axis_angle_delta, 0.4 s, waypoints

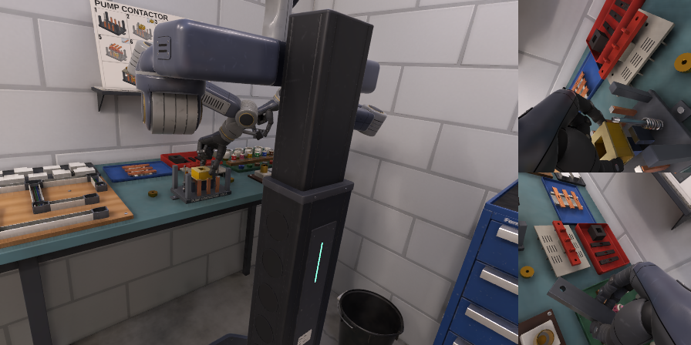R 401 -305 181, 0 1 -100, 82 58 1, 18, tips 15 29 124, 24 62 125, 6 63 125, -10 43 56, -22 42 51. L 333 -23 86, 0 37 -93, -100 0 0, 28, tips 16 -17 124, 16 -76 125, 6 -45 63, -10 -43 56, -22 -42 51. Base. Camera -472 450 390, 71 -63 -31, -63 -77 9

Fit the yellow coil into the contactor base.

right position: 0.0 0.0 0.1; rotation: 0.02 -0.10 -1.00 0.1; gripper: 0.4; thumb: 0.3 2.6 -0.9; index: -0.3 -1.5 -0.6; middle: 0.0 -1.2 -0.5; ring: 0.0 0.0 0.0; little: 0.0 0.0 0.0
left position: -0.1 -0.1 -0.9; rotation: 0.74 -0.42 0.53 0.7; gripper: 1.3; thumb: 0.2 -2.9 -0.7; index: 0.3 2.9 -0.8; middle: 0.0 0.0 0.0; ring: 0.0 0.0 0.0; little: 0.0 0.0 0.0
base: 0.0 0.0 0.0
